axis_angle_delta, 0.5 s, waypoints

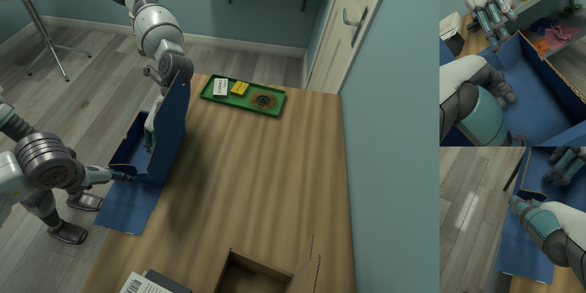R 576 -235 868, -9 -39 -92, 21 89 -40, 36, tips 73 128 92, 41 179 118, 7 190 126. L 643 54 824, -10 -2 -99, 3 100 -2, 58, tips 21 -19 153, 29 -98 154, 6 -97 154. Base. Camera 972 -471 1529, -14 61 -78, 97 23 0

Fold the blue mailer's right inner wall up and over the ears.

right position: -5.4 -7.8 -1.5; rotation: 0.61 -0.22 -0.76 18.0; gripper: 3.5; thumb: -0.1 0.0 0.0; index: -0.2 -0.1 0.1; middle: -0.1 0.0 0.0
left position: -0.1 0.2 -1.2; rotation: 0.08 0.97 0.23 0.9; gripper: 6.7; thumb: 0.1 0.4 0.1; index: 0.0 0.0 0.0; middle: -0.1 -0.7 0.2
base: 0.0 0.0 0.0
